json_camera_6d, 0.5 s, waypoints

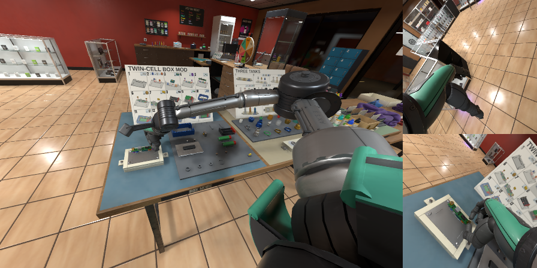R -188 50 526, -13 78 61, -60 -55 58, 4, tips 19 33 105, 19 60 108, 7 44 72, -10 41 65, -21 40 59. L -550 45 29, -9 81 59, 95 25 -20, 96, tips 15 12 123, 21 -106 124, 4 -106 125, -13 -107 122, -28 -104 102. Base. Head -40 30. Camera 400, 9 -81 -59
{"right": {"position": [-0.188, 0.050, 0.526], "rotation": [-0.787, 0.296, -0.541, -0.604, -0.551, 0.576], "gripper": 0.004, "thumb": [0.019, 0.033, 0.105], "index": [0.019, 0.060, 0.108], "middle": [0.007, 0.044, 0.072], "ring": [-0.010, 0.041, 0.065], "little": [-0.021, 0.040, 0.059]}, "left": {"position": [-0.550, 0.045, 0.029], "rotation": [0.306, -0.538, 0.786, 0.948, 0.250, -0.198], "gripper": 0.096, "thumb": [0.015, 0.012, 0.123], "index": [0.021, -0.106, 0.124], "middle": [0.004, -0.106, 0.125], "ring": [-0.013, -0.107, 0.122], "little": [-0.028, -0.104, 0.102]}, "base": [0.000, 0.000, 0.000], "head": [-0.704, 0.522]}

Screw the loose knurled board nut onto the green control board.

{"right": {"position": [-0.188, 0.049, 0.526], "rotation": [-0.787, 0.296, -0.541, -0.603, -0.552, 0.575], "gripper": 0.000, "thumb": [0.012, 0.040, 0.104], "index": [0.024, 0.052, 0.106], "middle": [0.007, 0.044, 0.072], "ring": [-0.010, 0.041, 0.064], "little": [-0.021, 0.040, 0.059]}, "left": {"position": [-0.550, 0.045, 0.029], "rotation": [0.306, -0.538, 0.786, 0.948, 0.250, -0.198], "gripper": 0.096, "thumb": [0.015, 0.012, 0.123], "index": [0.021, -0.106, 0.124], "middle": [0.004, -0.106, 0.125], "ring": [-0.013, -0.107, 0.122], "little": [-0.028, -0.104, 0.102]}, "base": [0.000, 0.000, 0.000], "head": [-0.703, 0.523]}
